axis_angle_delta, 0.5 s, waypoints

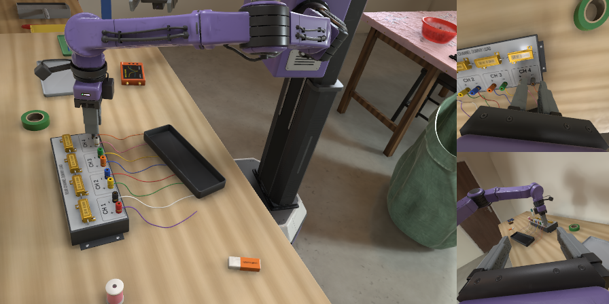R 445 -46 225, 32 94 -7, 93 -33 -15, 94. L 615 302 81, 0 0 -100, -19 -98 0, 24. Camera 605 1040 630, -32 -71 -63, -95 28 16

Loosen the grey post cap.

right position: 0.0 0.0 0.0
left position: 0.0 0.0 -1.0; rotation: 0.00 0.00 -1.00 67.1
